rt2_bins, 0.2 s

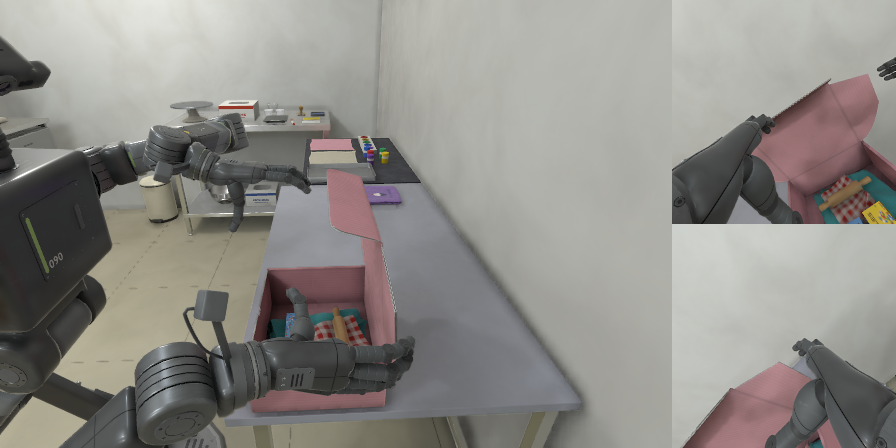R 609 -251 313, 46 88 -8, 87 -47 -15, 96, tips 15 -36 106, 21 130 107, 4 131 109, -13 131 104, -31 125 84. L 478 8 337, 47 -6 -88, -88 -4 -46, 96, tips 15 36 106, 21 -129 107, 4 -126 110, -13 -131 104, -30 -124 85. Base. Camera 575 -615 635, 4 89 -46, 100 -4 0

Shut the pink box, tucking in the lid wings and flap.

0 128 129 128 128 128 128 1 128 128 128 128 128 128 128 128 128 128 128 128 128 128 128 127 156 137 86 132 131 0 128 128 128 128 128 128 128 125 126 128 128 128 128 128 128 128 128 128
